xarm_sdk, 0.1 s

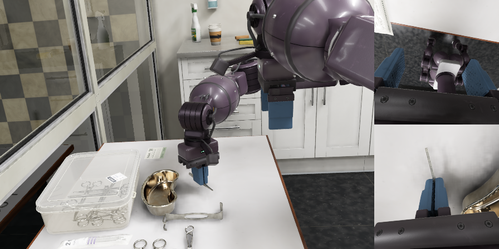R 758 -44 34, 0 0 -100, 84 55 0, 2. L 595 195 285, 0 0 -100, 0 -100 0, 94. Camera 691 864 505, 9 -94 -33, -99 -7 -8
right.set_servo_cartesian([758.1, -44.0, 34.1, 179.9, -0.1, 123.3])
right.set_gripper_position(18)
left.set_servo_cartesian([594.9, 195.0, 284.7, -180.0, 0.1, 0.1])
left.set_gripper_position(850)

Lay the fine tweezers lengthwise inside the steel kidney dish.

right.set_servo_cartesian([772.0, -37.3, 80.1, 180.3, 0.1, 115.8])
right.set_gripper_position(1)
left.set_servo_cartesian([594.4, 195.1, 284.9, -180.0, 0.0, 0.1])
